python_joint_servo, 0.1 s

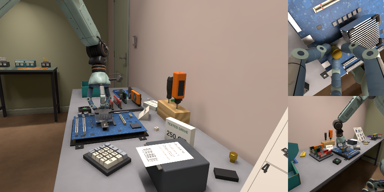R joints -37 26 107 -27 55 -160, 361 197 66, 0 -35 -94, -81 -55 20, 23, tips 0 -19 147, 17 10 147, -17 10 147. Torso joints 214. Base. Camera 293 -525 303, 33 91 -25, 94 -33 4
arm.servo_j([-0.638, 0.455, 1.863, -0.480, 0.964, -2.789])
arm.gripper.move(0.023)
arm.move_thumb(0.000, -0.019, 0.147)
arm.move_index(0.017, 0.010, 0.147)
arm.move_middle(-0.017, 0.010, 0.147)
torso.move(0.214)
base.move(0.000, 0.000, 0.000)

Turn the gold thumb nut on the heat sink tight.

arm.servo_j([-0.639, 0.455, 1.864, -0.483, 0.963, -2.301])
arm.gripper.move(0.005)
arm.move_thumb(0.000, -0.016, 0.147)
arm.move_index(0.013, 0.008, 0.147)
arm.move_middle(-0.014, 0.008, 0.147)
